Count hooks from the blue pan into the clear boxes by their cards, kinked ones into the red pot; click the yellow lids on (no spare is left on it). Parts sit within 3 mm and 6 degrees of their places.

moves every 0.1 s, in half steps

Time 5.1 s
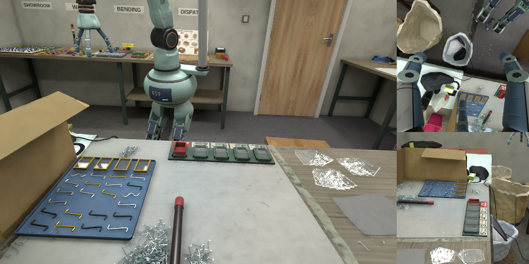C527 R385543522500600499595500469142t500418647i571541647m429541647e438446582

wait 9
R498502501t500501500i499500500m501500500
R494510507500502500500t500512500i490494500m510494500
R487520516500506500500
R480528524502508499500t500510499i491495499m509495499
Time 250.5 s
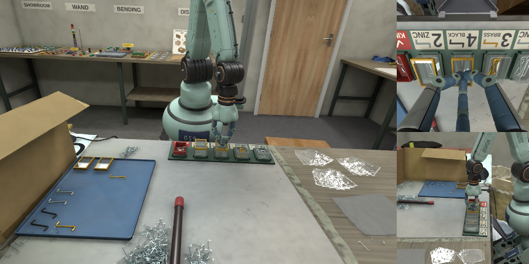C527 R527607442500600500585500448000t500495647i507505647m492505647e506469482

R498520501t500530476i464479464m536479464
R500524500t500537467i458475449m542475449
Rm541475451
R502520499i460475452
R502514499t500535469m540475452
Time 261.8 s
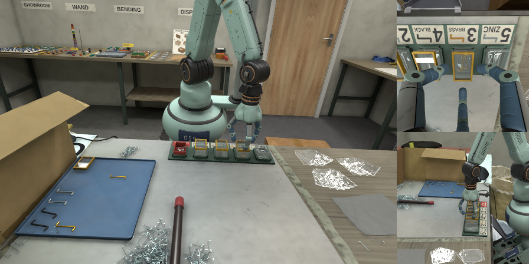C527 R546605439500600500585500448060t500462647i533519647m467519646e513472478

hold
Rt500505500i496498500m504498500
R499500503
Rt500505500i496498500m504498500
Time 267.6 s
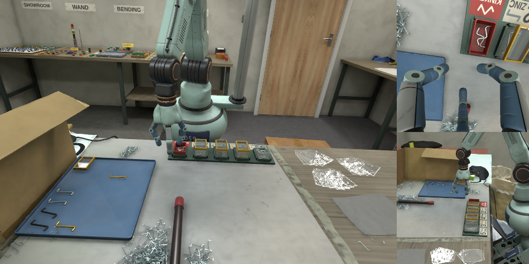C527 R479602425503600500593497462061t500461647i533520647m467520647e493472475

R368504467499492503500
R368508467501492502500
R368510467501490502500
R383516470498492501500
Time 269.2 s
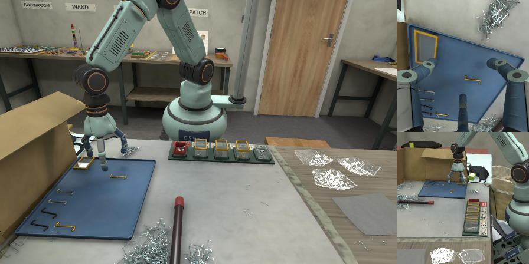C527 R429608412503600500596497474115t500434648i556533647m443533648e471487460

hold
Rt500489499
hold
hold
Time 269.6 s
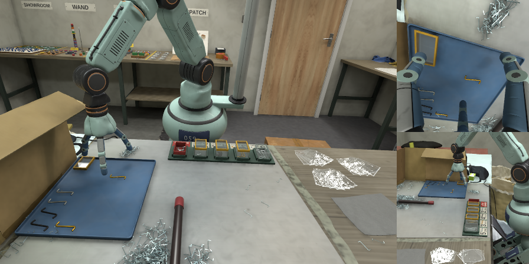C527 R429608412503600500596497474142t500418647i572542647m429541646e471487460

hold
R500516500
R500530500
R500532500498500501500
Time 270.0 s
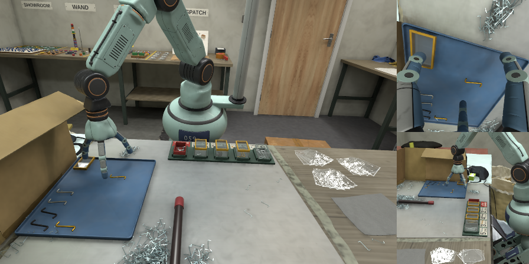C527 R429611412503600500596497474142t500417646i572541647m429541646e470488459

R500526500
hold
R500504500
Rt500501500
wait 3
R500502500
hold
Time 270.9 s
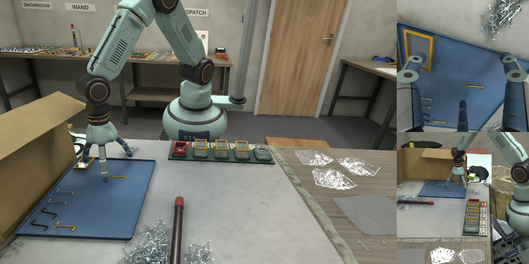C527 R429615412502600499596498474142t500418646i572541647m429541646e469490458

R500502500
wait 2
R506502499
R519502498
R528502499t500501501
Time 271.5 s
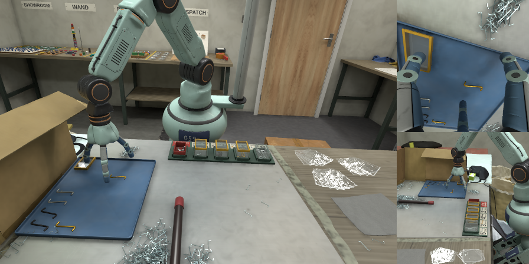C527 R431615412502600499596498474142t500417646i572541647m429541646e470489458

R533502497
R534502498
R534500498501502497500t500503502
R533500497
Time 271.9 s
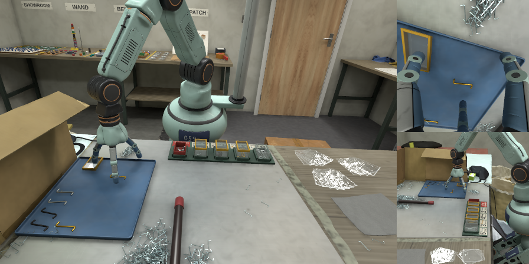C527 R437615412502600499596498473142t500416646i572541647m429541646e473488458

R533502497t500504502
R533502497t500504501
R533502497t500505501
R532502497
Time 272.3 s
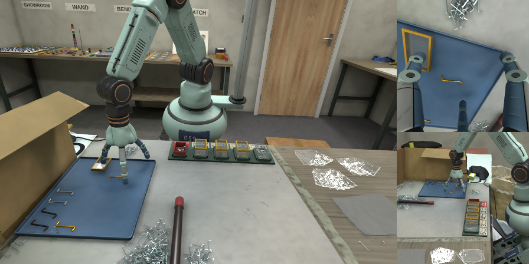C527 R446615411502600500596498473142t500417647i572541647m429541646e477486458

R527502497
R517502499
hold
R502502499
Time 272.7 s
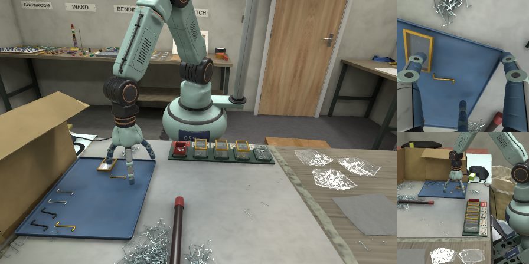C527 R450615411502600500596498473142t500418647i572541647m429541646e478486458

hold
hold
hold
R500490500t500513500i489494500m511494500
R498480501t500512500
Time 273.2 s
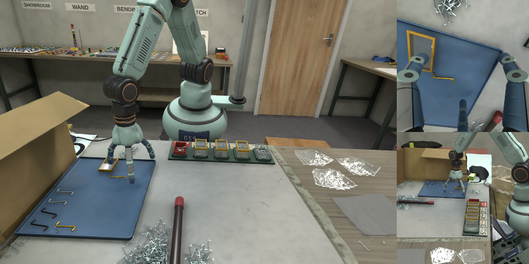C527 R450613411503600500596497473133t500426647i565538648m435538647e479485459

R486482502500506500500t500510499i491495499m510494499
R468490503500512500500t500506499i492495499m509494499
R448496505500518500500t500506500i491494500m510494500
R433500507501524502500t500505500i490494500m511493500
